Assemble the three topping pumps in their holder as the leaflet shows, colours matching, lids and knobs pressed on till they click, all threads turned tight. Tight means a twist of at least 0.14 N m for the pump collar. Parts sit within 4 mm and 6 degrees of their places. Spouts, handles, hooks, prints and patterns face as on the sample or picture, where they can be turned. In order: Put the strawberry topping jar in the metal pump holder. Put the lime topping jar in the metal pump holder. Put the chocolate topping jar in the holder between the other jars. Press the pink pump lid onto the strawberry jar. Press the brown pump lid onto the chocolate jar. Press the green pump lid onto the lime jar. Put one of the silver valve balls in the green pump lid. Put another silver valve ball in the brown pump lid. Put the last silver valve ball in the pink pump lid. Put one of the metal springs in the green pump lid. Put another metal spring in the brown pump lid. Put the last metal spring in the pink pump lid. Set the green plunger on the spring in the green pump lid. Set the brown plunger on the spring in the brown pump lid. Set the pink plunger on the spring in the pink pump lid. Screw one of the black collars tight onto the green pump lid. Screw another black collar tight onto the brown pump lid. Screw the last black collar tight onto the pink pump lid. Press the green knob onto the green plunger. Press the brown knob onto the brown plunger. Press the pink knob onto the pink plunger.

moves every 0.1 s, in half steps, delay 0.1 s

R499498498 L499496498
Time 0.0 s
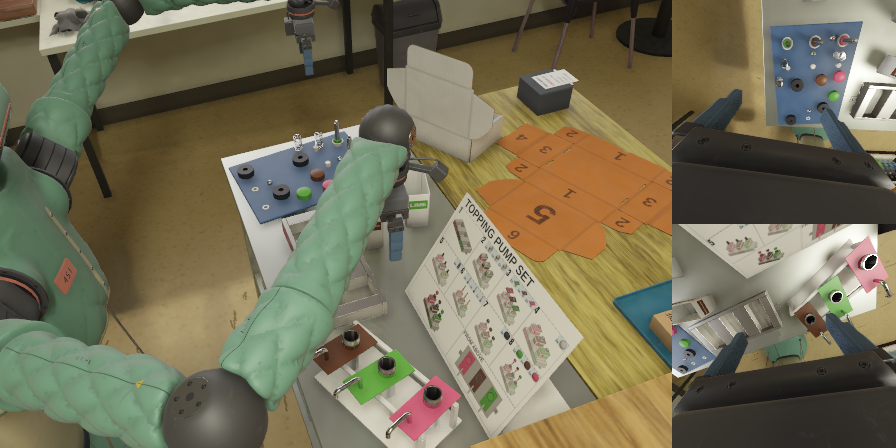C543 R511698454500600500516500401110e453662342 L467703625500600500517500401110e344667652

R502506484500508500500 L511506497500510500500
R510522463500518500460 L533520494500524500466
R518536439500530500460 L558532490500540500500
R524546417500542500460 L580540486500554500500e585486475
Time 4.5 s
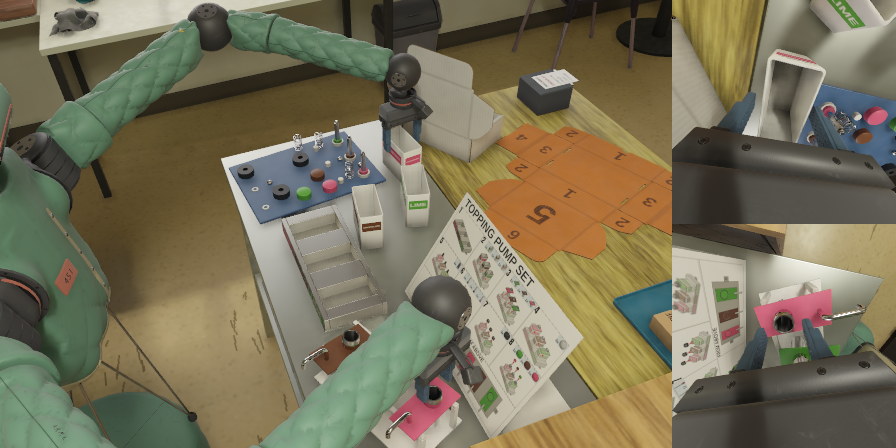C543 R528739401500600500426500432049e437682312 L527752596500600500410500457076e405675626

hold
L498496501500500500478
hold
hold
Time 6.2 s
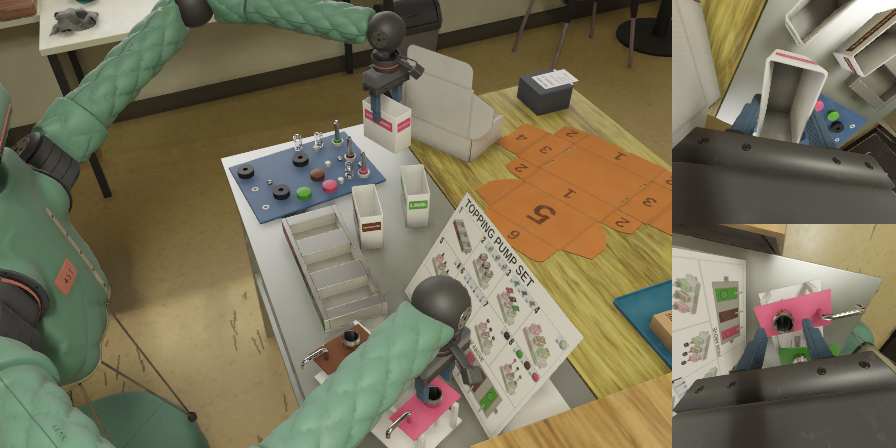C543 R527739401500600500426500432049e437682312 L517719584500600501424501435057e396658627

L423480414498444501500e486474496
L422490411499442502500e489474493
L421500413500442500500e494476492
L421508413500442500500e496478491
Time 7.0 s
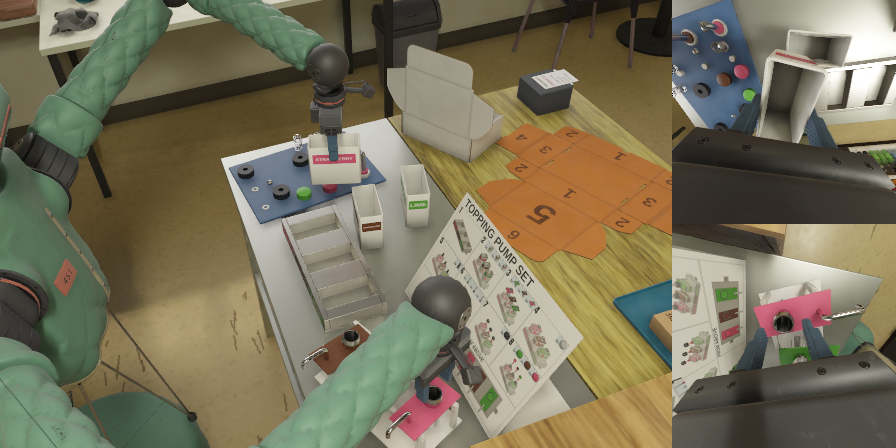C543 R527739401500600500426500432049e437682312 L483719545500600500503500400057e387645627

L442566435498458499500e528500480
L451580448498466501500e536510482
L470576472498480501500e537522487
L488556491500492500500e529520491
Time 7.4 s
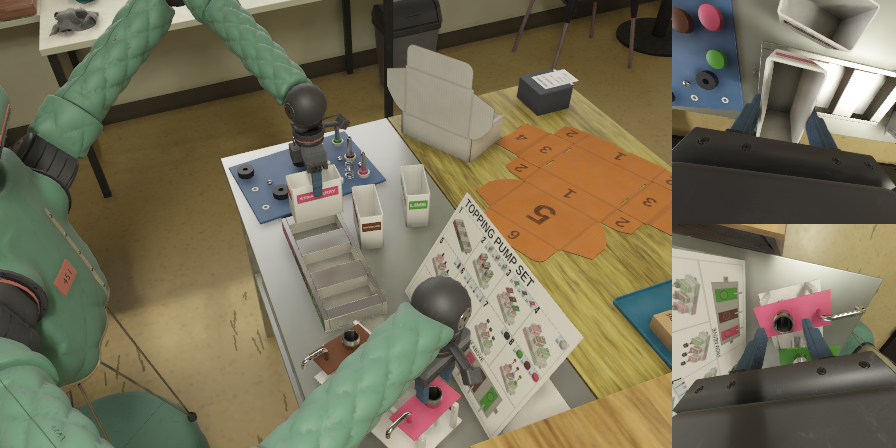C543 R527739401500600500426500432049e437682312 L472734532500600500531500405057e390643623

L494530498
L496508501
hold
hold
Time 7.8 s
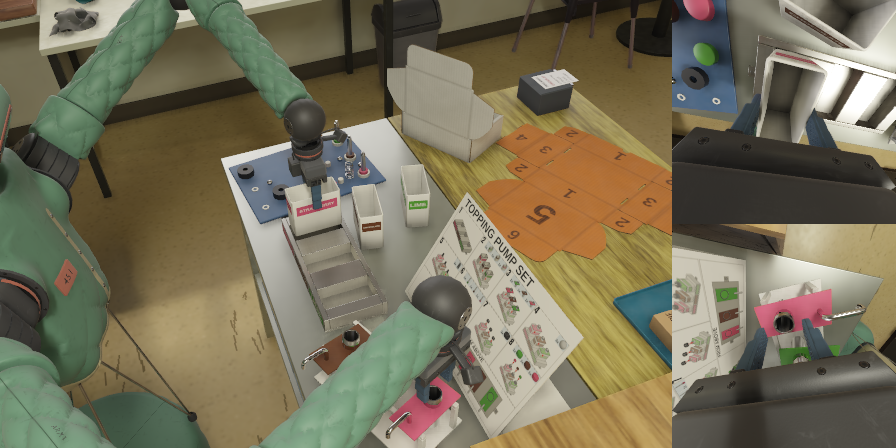C543 R527739401500600500426500432049e437682312 L471740532500600500533500406057e392645623

L498506501e514520502
L498518501e519534507
L497522503e518538509
L497522503e519536507
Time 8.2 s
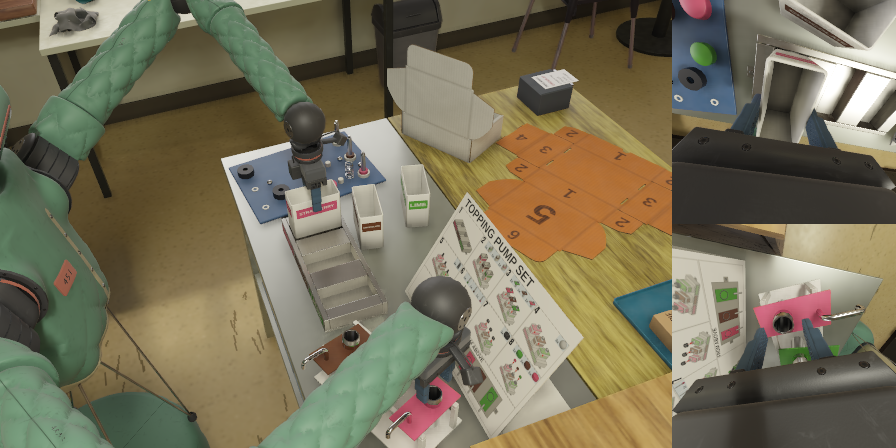C543 R527739401500600500426500432049e437682312 L471743531500600500533500406057e393648624

L496528501
L498534499
L498530499
L498522501
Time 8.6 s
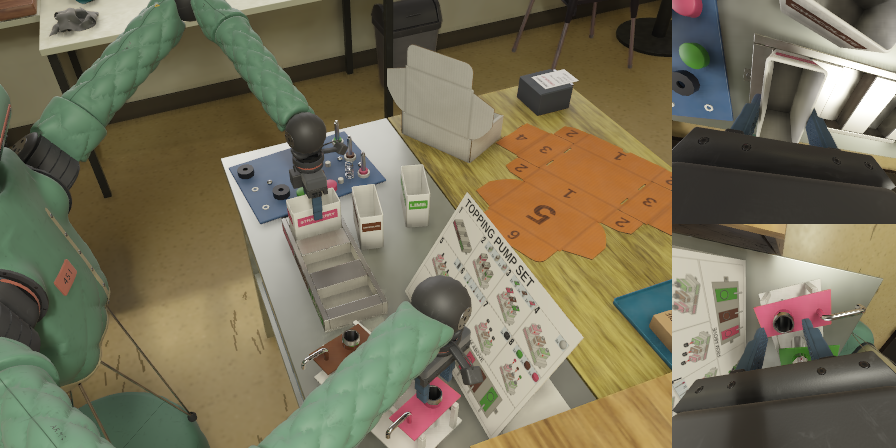C543 R527739401500600500426500432049e437682312 L471750532500600500533500406057e396653625

L498508501
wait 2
L498500501
L498500501501500498515
hold
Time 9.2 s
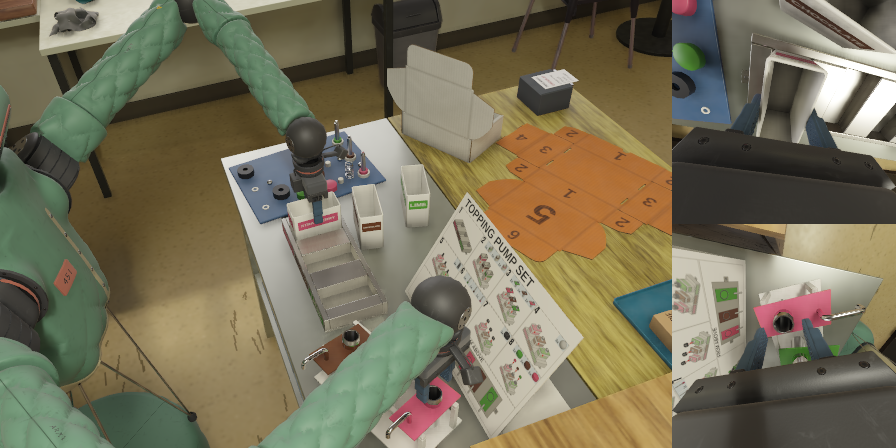C543 R527739401500600500426500432049e437682312 L471752532500600500533500406057e396655625

hold
hold
L498494501
L499470502
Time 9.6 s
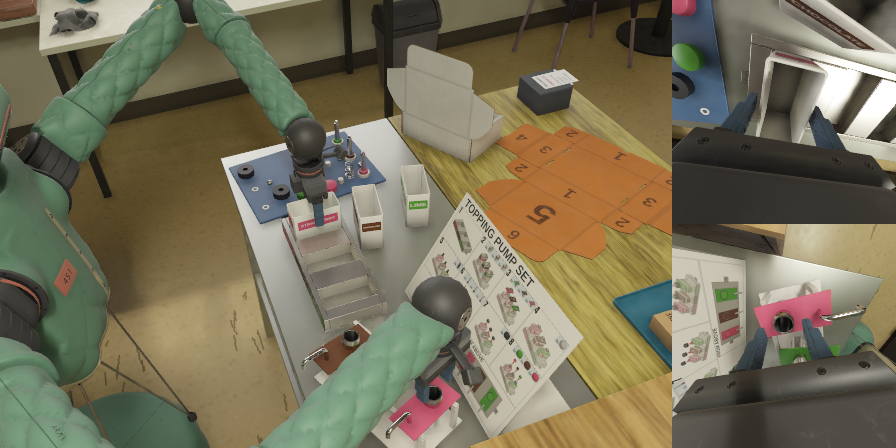C543 R527739401500600500426500432049e437682312 L471752532500600500533500406072e396655625

L503442503500496500500e495482495
L522418510500486500500e497474489
L543410517500472500504e503470482
L568422524498458499500e515474475
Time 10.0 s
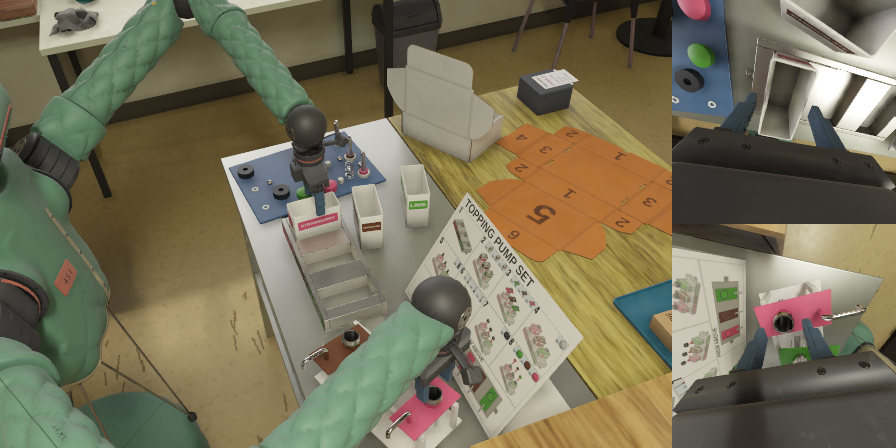C543 R527739401500600500426500432049e437682312 L473742532500600500537500407072e394651625

L587440531500448500500e529480466
L598460536500442500500e541490461
L602476537500438500500e548496457
L604490537500436500500e555502454
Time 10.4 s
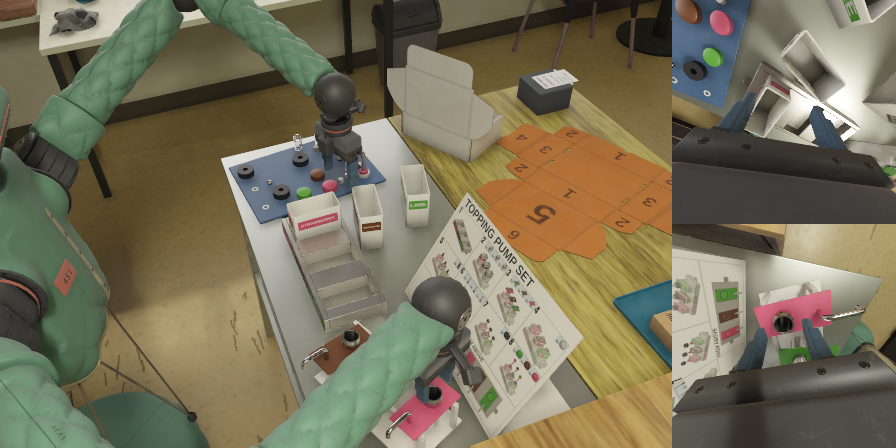C543 R527739401500600500426500432049e437682312 L491729538500600500568500426076e397645620

L604498537501436498500e563508450
L602510537501438498500e566534459
L600524536501438498500e571558465
L594542535501442498500e573558459
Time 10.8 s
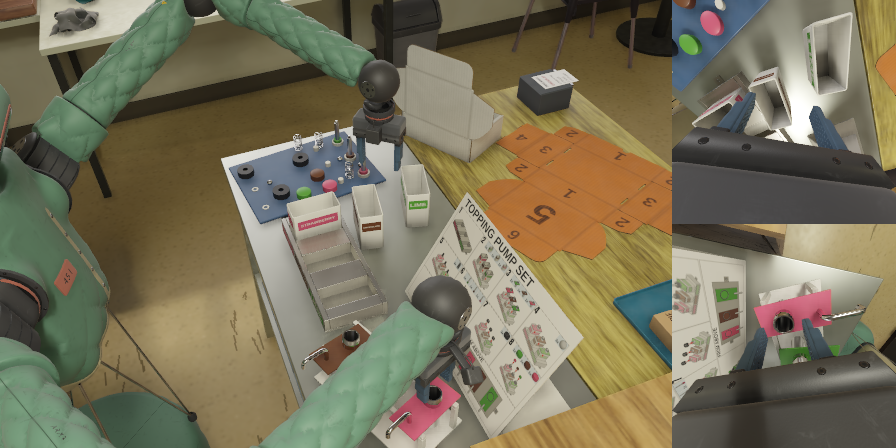C543 R527739401500600500426500432049e437682312 L513728546499600500594500466076e407647611

L585552532501448498500e570550454
L557552521501466498500e555542463
R496496501 L526544511501482498500
L507528506501492498500
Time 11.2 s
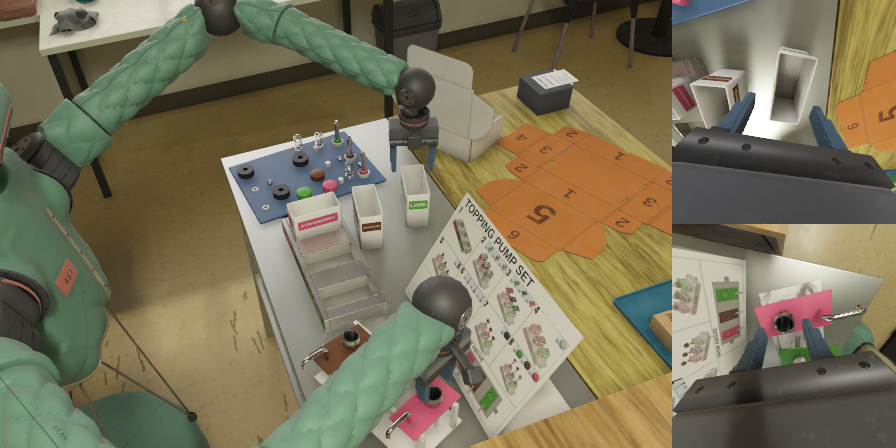C543 R528739401500600500426500432049e437682312 L531739552499600499600501501076e418655605

hold
L498498501
hold
L498502501
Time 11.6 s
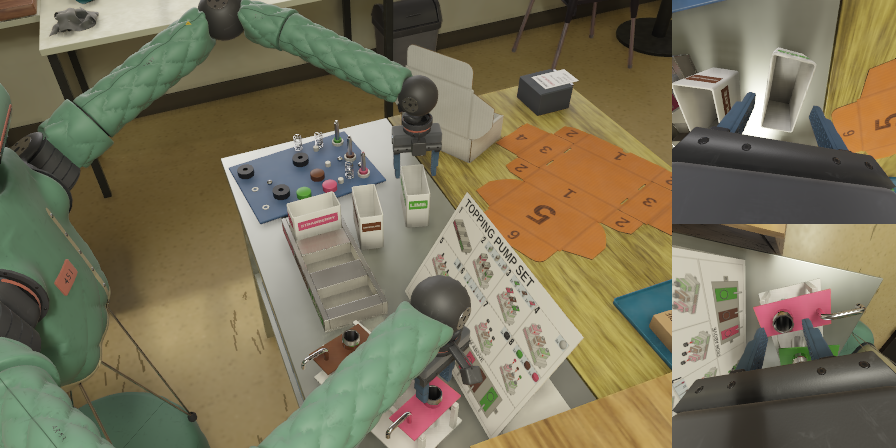C543 R527739401500600500426500432049e437682311 L532742552500600500600500505076e419657605

L498524501
L498544501
L498548501
L498540501
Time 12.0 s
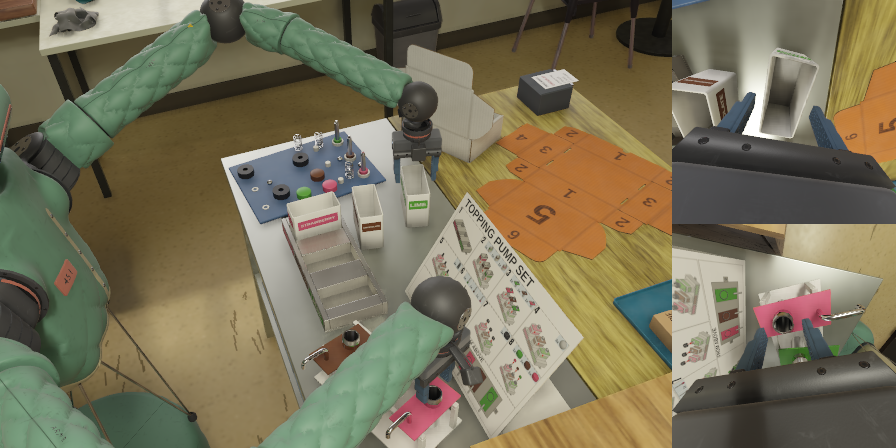C543 R527739401500600500426500432049e437682312 L533747552500600500600500505076e420659605

L496522501
Le517524492
L498496501
L498496501500500500478
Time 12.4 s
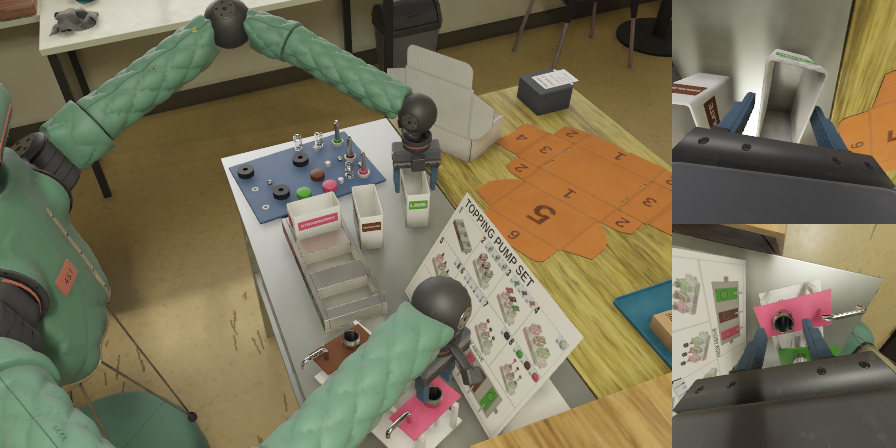C543 R527739401500600500426500432049e437682311 L532753552500600500600500505076e421663605

hold
hold
hold
hold
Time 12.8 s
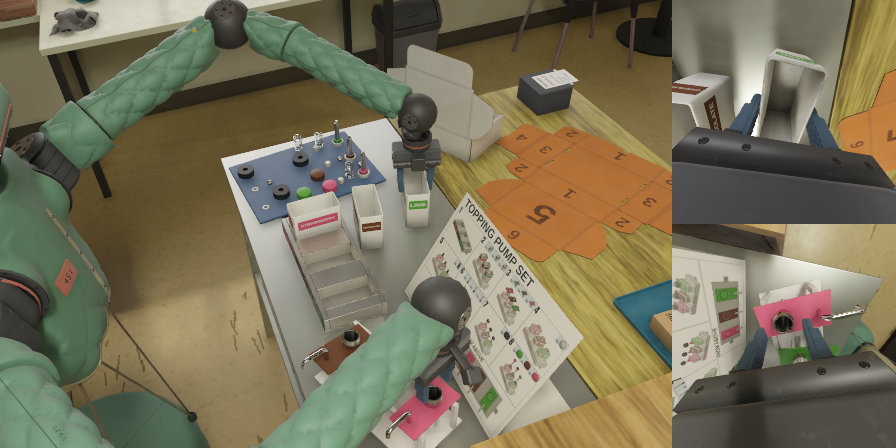C543 R527739401500600500426500432049e437682312 L532753552500600500600500505057e421663605

hold
L498472501
L495444497500502500500
L488416489501506498500
L483406477501512498500e500470484
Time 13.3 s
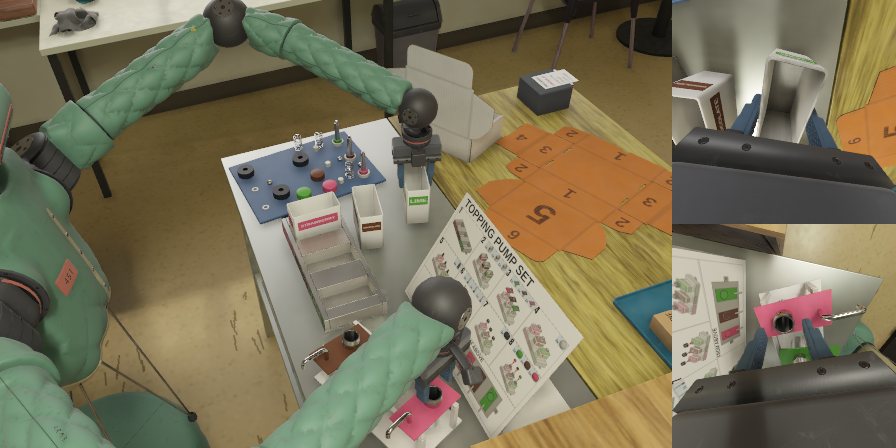C543 R527739401500600500426500432049e437682312 L532748552500600500600500504057e420661606

L475406462500520500500e501466480
L466414448499526502500e503474480
L459430436500532500500e505478481
L453444426500538500500e507482479
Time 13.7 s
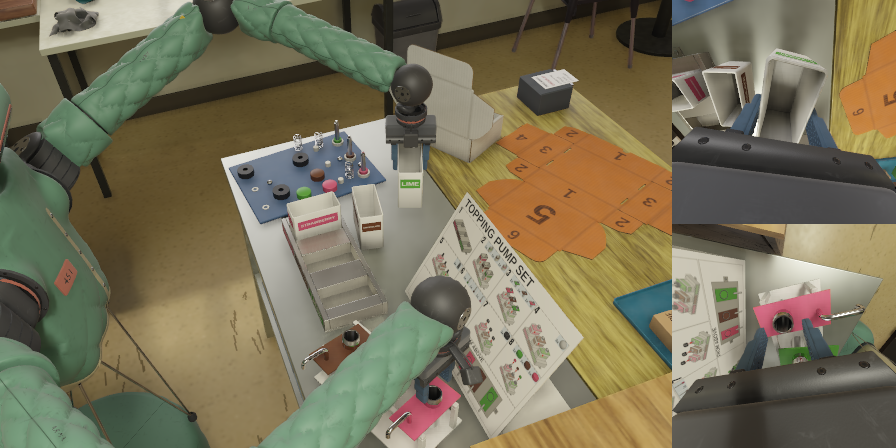C543 R527739401500600500426500432049e437682311 L528729544500600500600500491057e417652605

L449458417500542500500e512488476
L448472414499544502500e517494473
L445482411499546502500e519498474
L446492414500544500500e521502474
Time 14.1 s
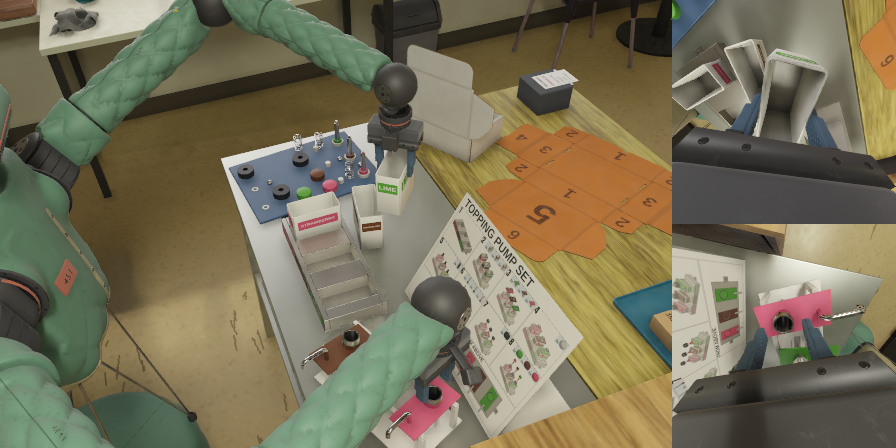C543 R527739401500600500426500432049e437682312 L517720526500600500592500461057e416647602

L445504411498544499500e526508472
L445510409498544499500e531512469
L445518411499546502500e534514465
L444524413499544502500e537516462
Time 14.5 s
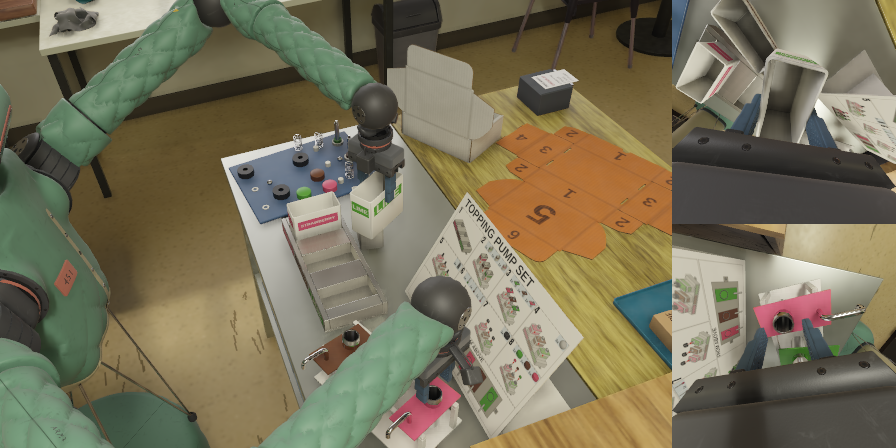C543 R527739401500600500426500432049e437682312 L506721507500600500575500434057e419646598

L447532416500542500500e539522463
L449538419500542500500e542526459
L455548426500538500500e541530461
L459554434498532499500e541534461
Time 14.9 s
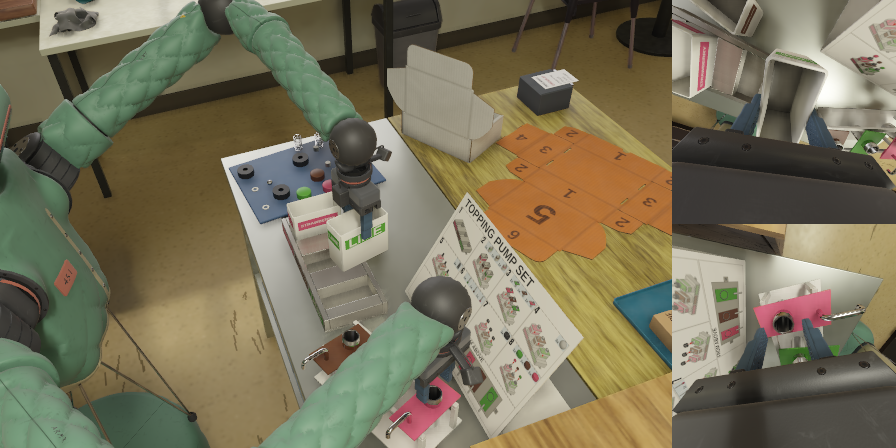C543 R527739401500600500426500432049e437682312 L495728489500600501549501413057e424648591

L470550457498522499500e534534472
L481542477499512502500e526530480
L491522494500506500500
hold
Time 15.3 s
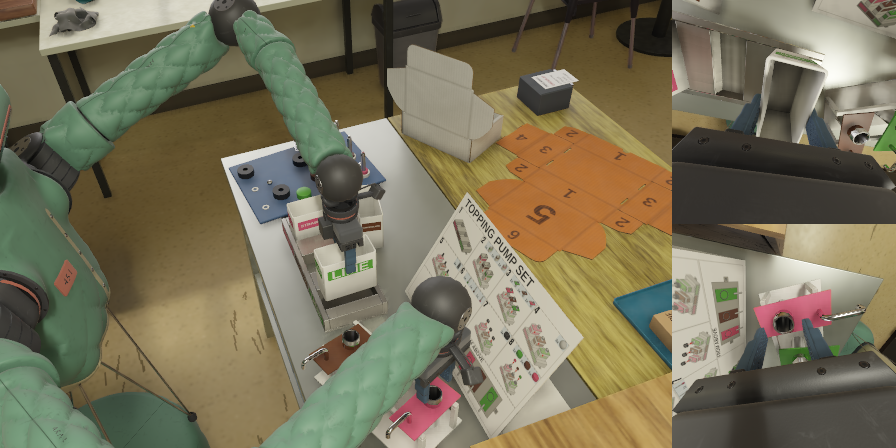C543 R527739401500600500426500432049e437682312 L489739478500600501533501406057e430652586

L498496501
hold
L498498501
L498510501
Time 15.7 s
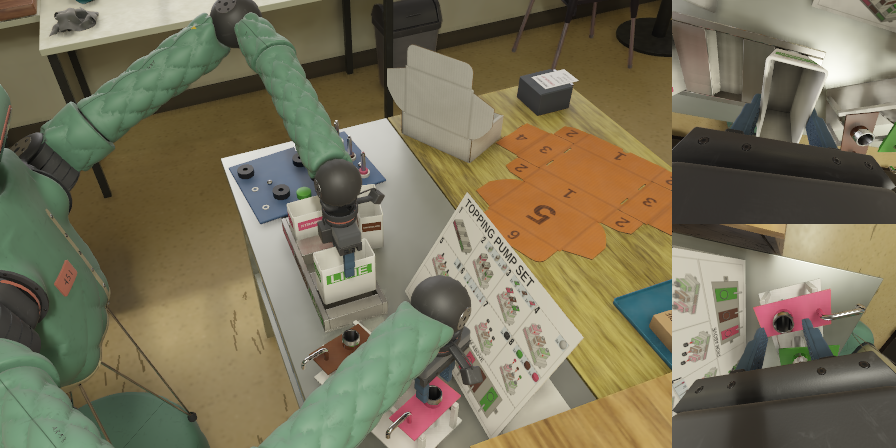C543 R527739401500600500426500432049e437682312 L489741478500600501532501405057e430653585

L498522501
L498534501
L499540504
L497538503e517526490
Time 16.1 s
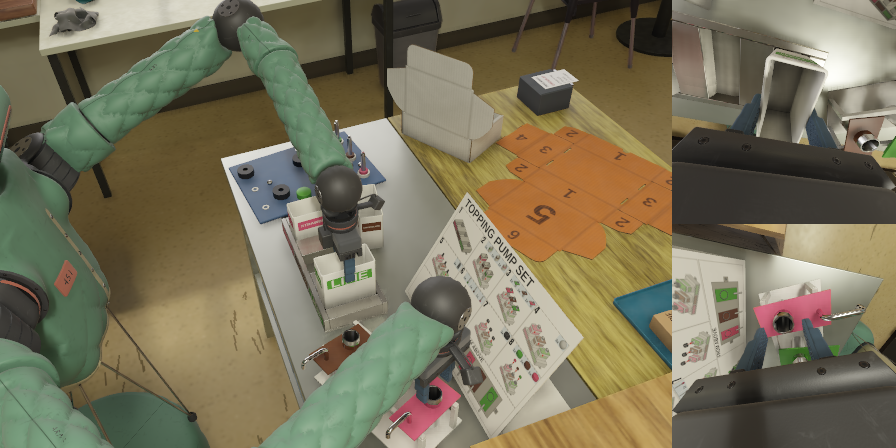C543 R527739401500600500426500432049e437682312 L489745478500600501532500405057e431655585

L498530501
L498512501
L498502501
hold
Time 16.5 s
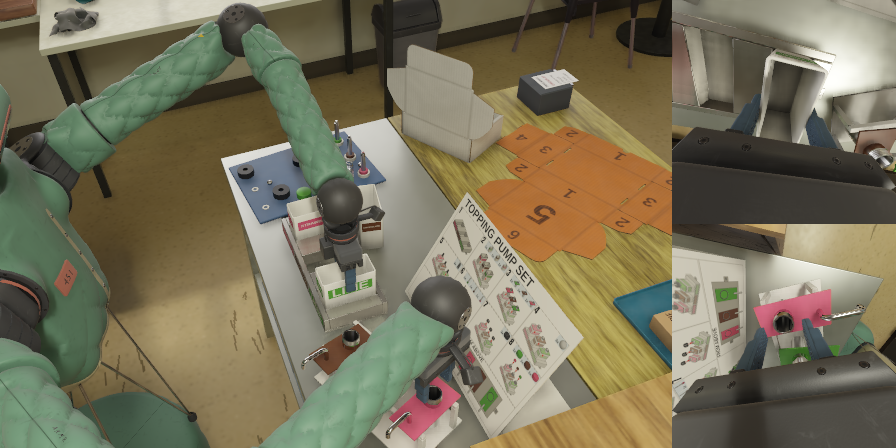C543 R527739401500600500426500432049e437682312 L489752478500600500532500405057e433658585

hold
L498500501500500500515
hold
hold
hold
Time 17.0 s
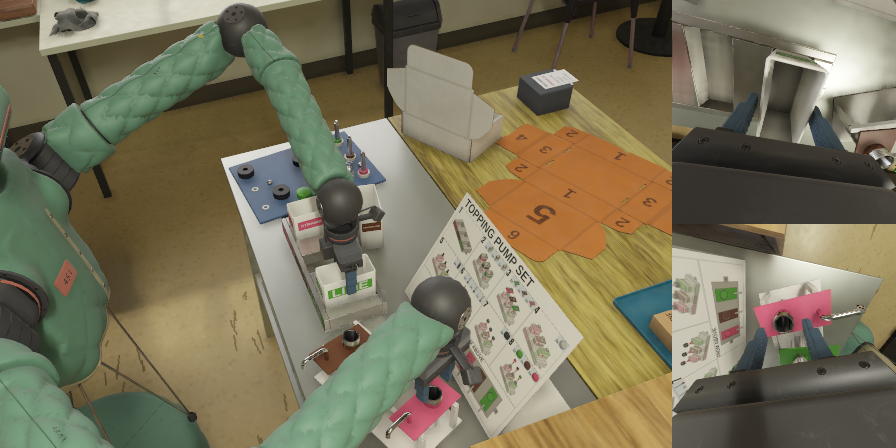C543 R527739401500600500426500432049e437682312 L489752478500600500532500405072e433658585

L498482501
L498458501
L501434513500492500500e489480503
L505418528500482500500e479468511
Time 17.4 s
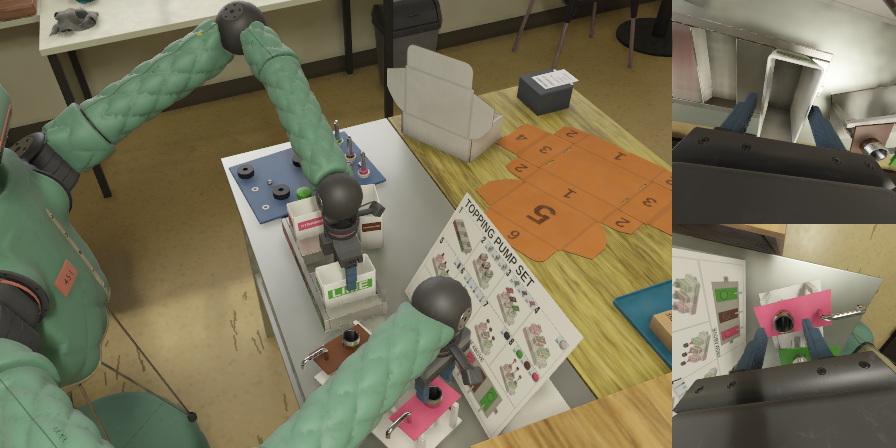C543 R527739401500600500426500432049e437682312 L489747478500600500533500406072e432657585

L510418550500466500504e471470525
L514430574498450499500e466474537
L518454589500440500500
L520470596500434500500
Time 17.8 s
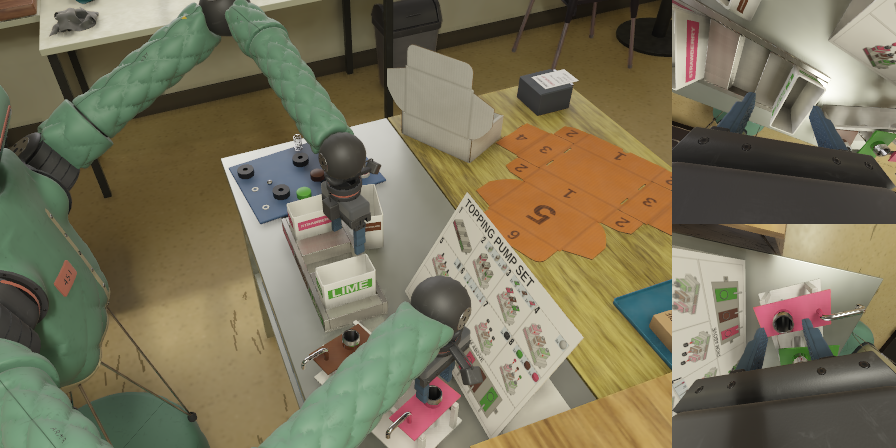C543 R527739401500600500426500432049e437682312 L492732491500600500559500419076e424648592

L524482599500430500500e467496539
L525492604500428500500e468496537
L523502603500430500500e473502534
L521512603500430500500
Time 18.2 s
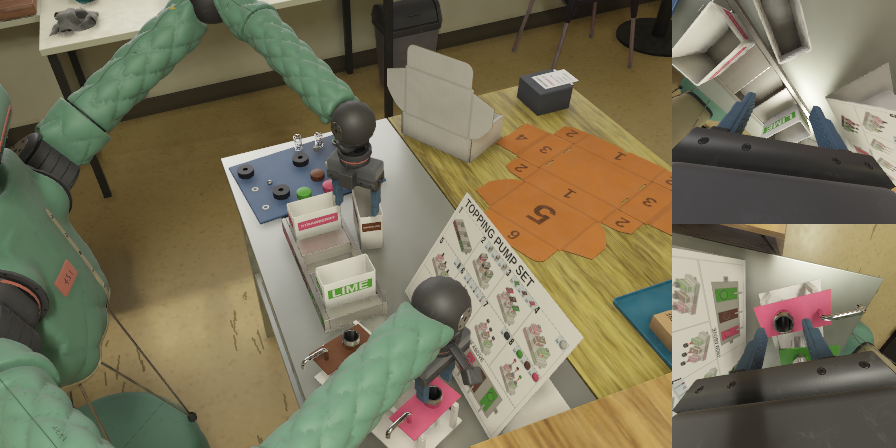C543 R527739401500600500426500432049e437682312 L497729509500600500588500453076e415645602

L520526596500434500500
L519542587500440500500
L514548566502454499500e503522511
L507544537502474499500e513518499
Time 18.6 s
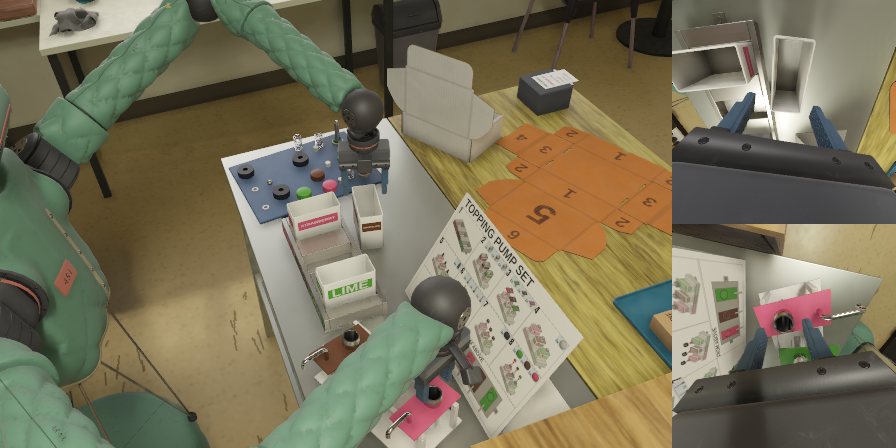C543 R527739401500600500426500432049e437682312 L502737531500600499600500505076e409648611

L500530516500490500500e516518496
L498514506
hold
L498496501501500498500
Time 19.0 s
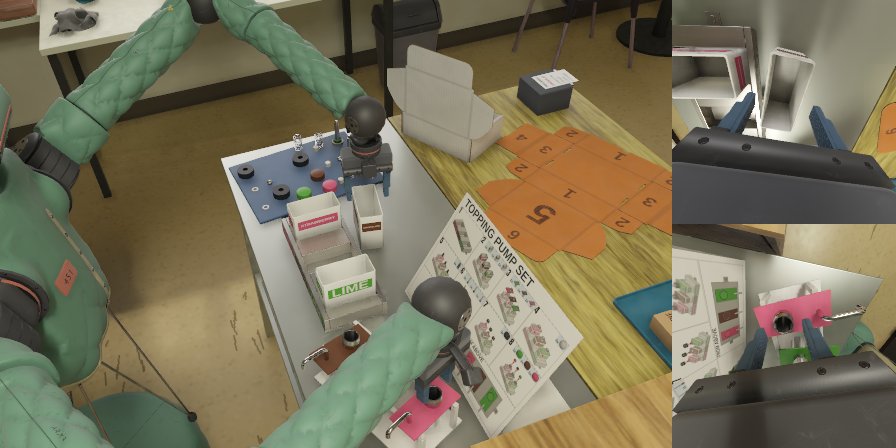C543 R527739401500600500426500432049e437682312 L503743534500600500599500513076e409649612

hold
hold
L496522501
L495544503500498500500
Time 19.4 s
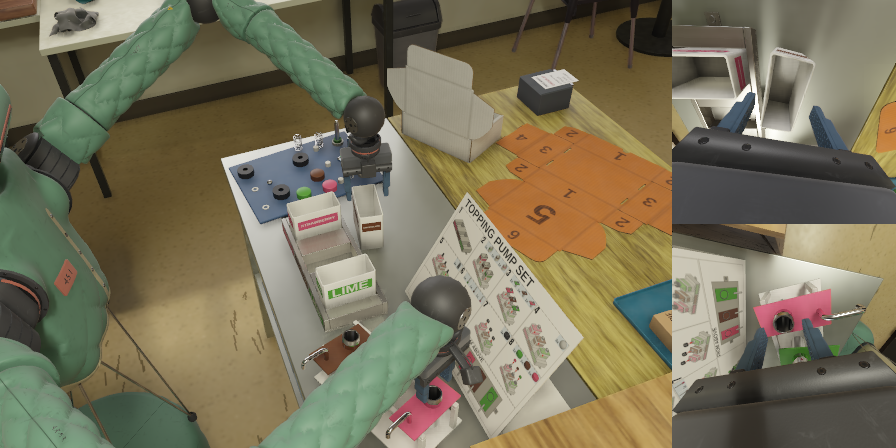C543 R527739401500600500426500432049e437682312 L503743534501600500599499513076e408649612

L495552503
L498540501
L498522501
hold
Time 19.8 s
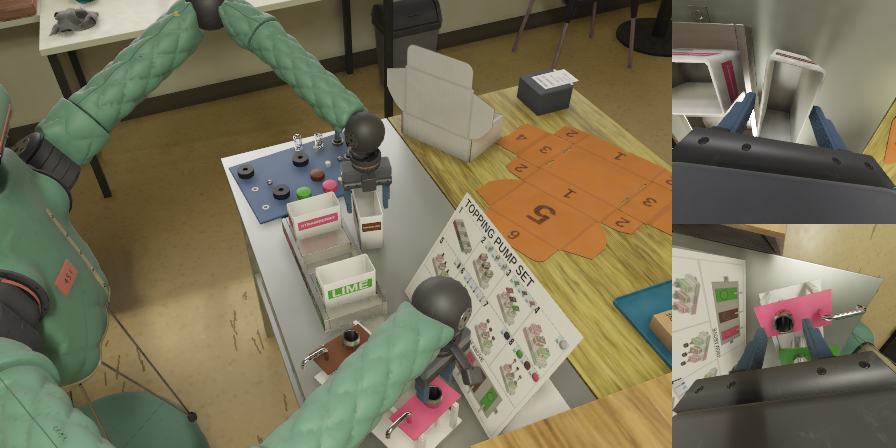C543 R527739401500600500426500432049e437682312 L503753535500600500599500514076e411654612

hold
L498496501500500500479
L498498501
hold
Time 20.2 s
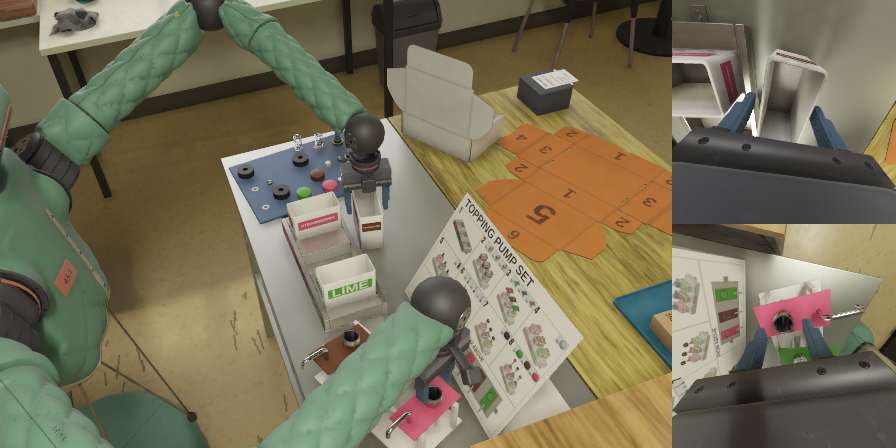C543 R527739401500600500426500432049e437682312 L503753535500600500599500514076e411654612

hold
hold
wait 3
L498468501e507492489
L496438499500502500500e498480491
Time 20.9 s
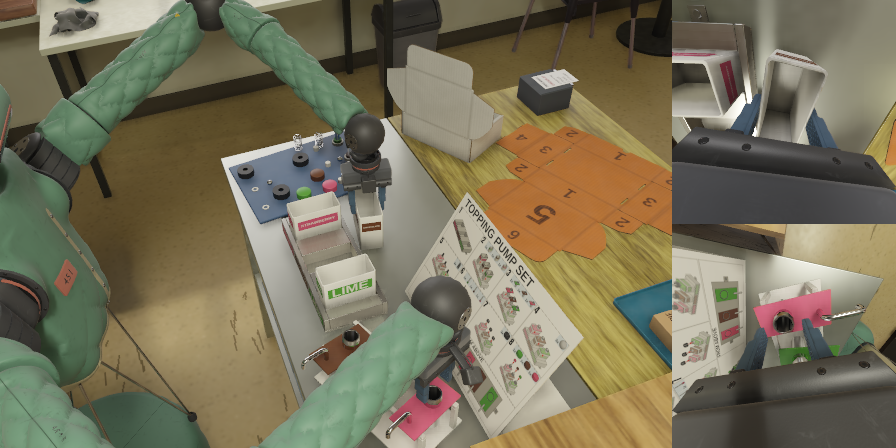C543 R527739401500600500426500432049e437682312 L503753535500600500599500514057e411654612

L493406494500508500500e492472492
L487392488500518500500e487470493
L479388478500532500500e490472491
L470400465500550500500e494478490
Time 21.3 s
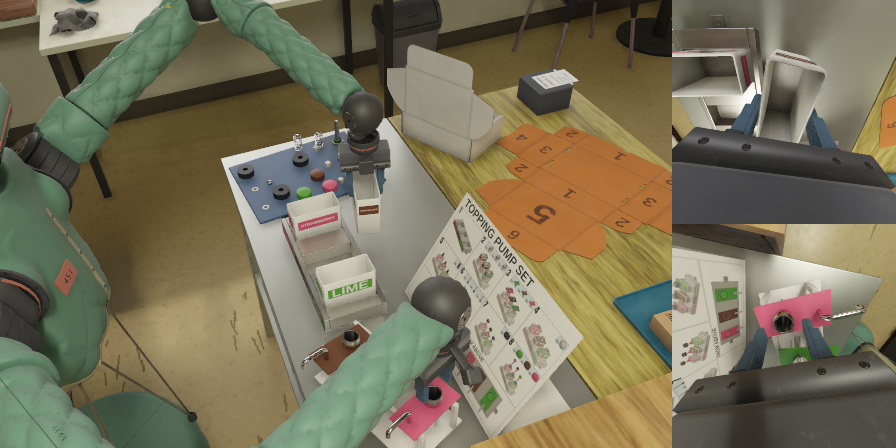C543 R527739401500600500426500432049e437682312 L501736533500600500600500507057e407647612

L456426445500574500500e505490489
L444458428500594500500e518506488
L438502422500604500500e530524487
L437536424500604500500e536536489
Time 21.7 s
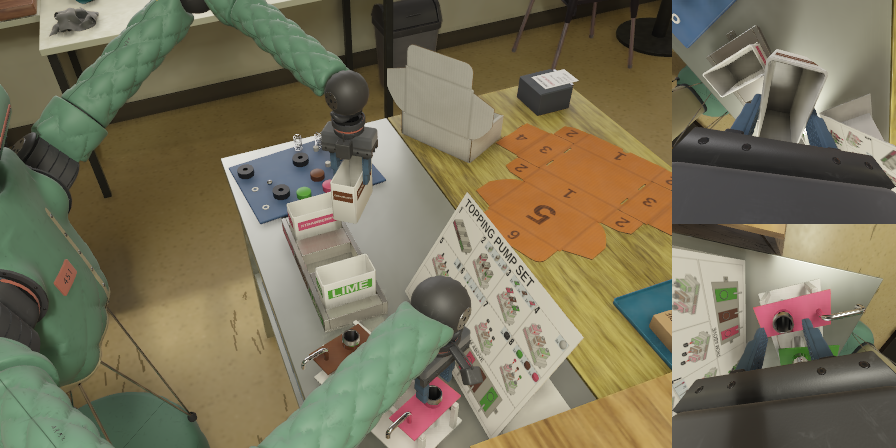C543 R527739401500600500426500432049e437682312 L493721522500600500590500457057e405643611

L445562434499592502500e543546486
L454576445499578502500e548550482
L470572463498550499500e539542485
L484554483498524499500e529536491
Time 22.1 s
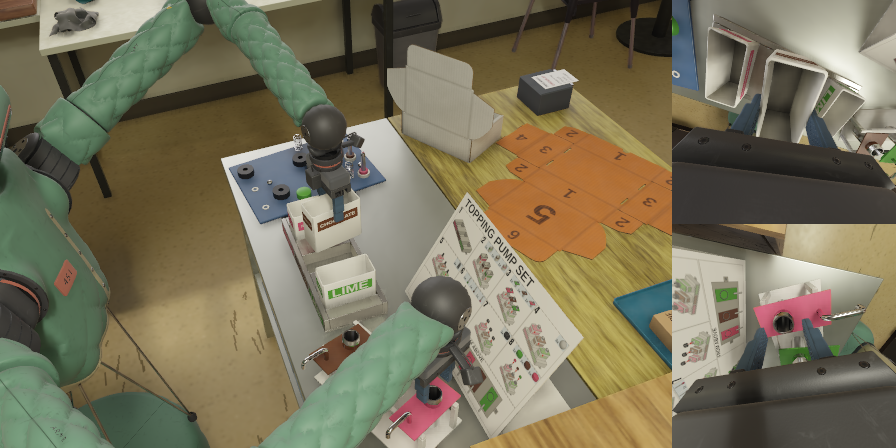C543 R527739401500600500426500432049e437682312 L482733507500600500543500410057e411650609

L493528496
hold
hold
hold
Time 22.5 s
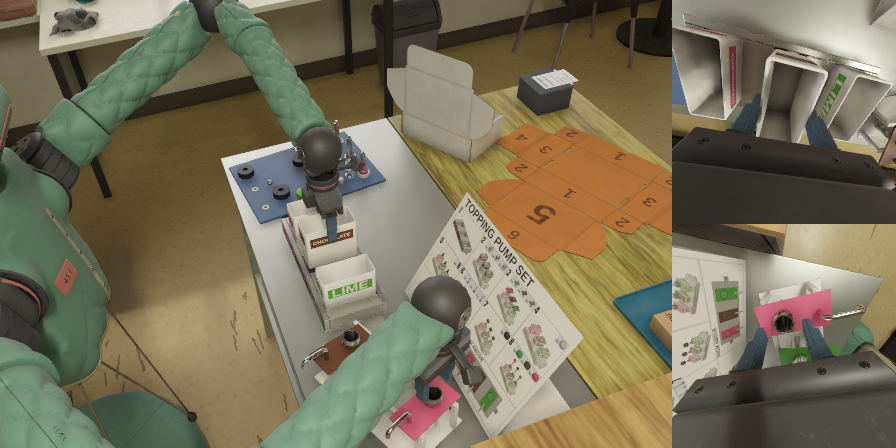C543 R527739401500600500426500432049e437682312 L480741505500600500533500406057e414654609

L497510503
L497524503
L497536503
L498538501
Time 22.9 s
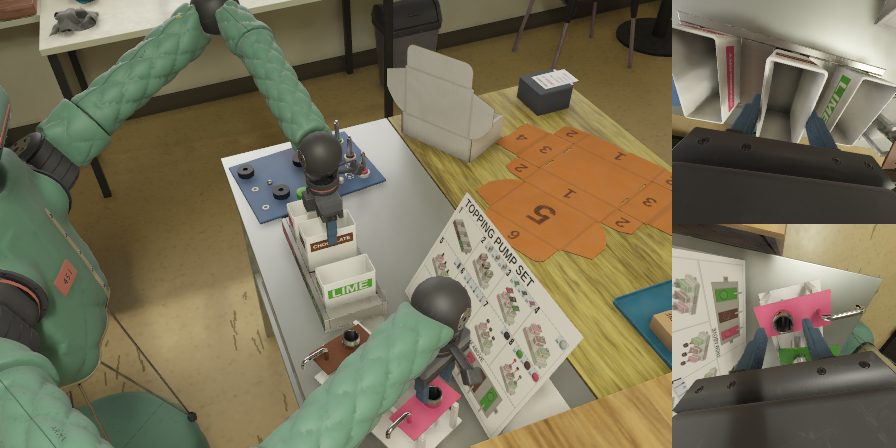C543 R527739401500600500426500432049e437682312 L480744505500600500533500406057e415655609

L498536501e519522490
L498528501
L498516501
hold
